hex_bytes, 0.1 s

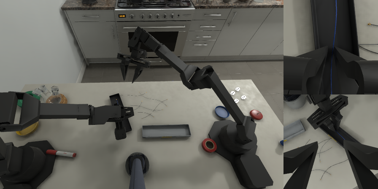R -59 457 420, -25 81 -52, -91 -2 41, 40. L -123 641 330, -11 91 40, 98 2 22, 10. Camera 659, 0 81 59, 100 0 0

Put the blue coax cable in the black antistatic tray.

800800800800800800630800800800800800800C5C
